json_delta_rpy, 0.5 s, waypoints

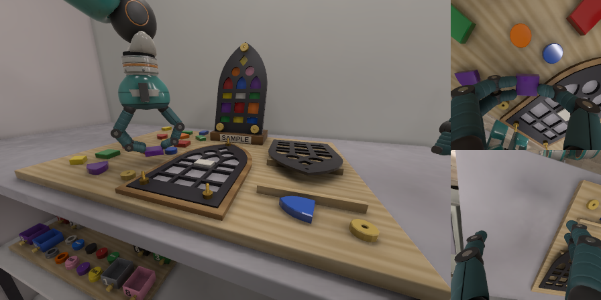R 375 -299 930, 0 0 -100, 0 100 0, 126, tips 0 -75 146, 12 74 147, -12 74 147. L 533 179 865, 0 -1 -100, 44 -90 1, 29, tips 0 25 130, 12 -21 131, -12 -21 130. Base. Camera 193 5 980, 95 5 -31, 6 -100 0

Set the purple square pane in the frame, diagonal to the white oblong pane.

{"right": {"position": {"x": -0.1, "y": -0.2, "z": 0.0}}, "left": {"position": {"x": -46.1, "y": -52.4, "z": 19.8}, "rotation": {"roll": 0.2, "pitch": 0.3, "yaw": 40.0}, "grip": 0.11, "thumb": {"thumb_x": 0.0, "thumb_y": -8.0, "thumb_z": -3.8}, "index": {"index_x": 0.0, "index_y": 7.2, "index_z": -2.7}, "middle": {"middle_x": 0.0, "middle_y": 6.2, "middle_z": -2.7}}}
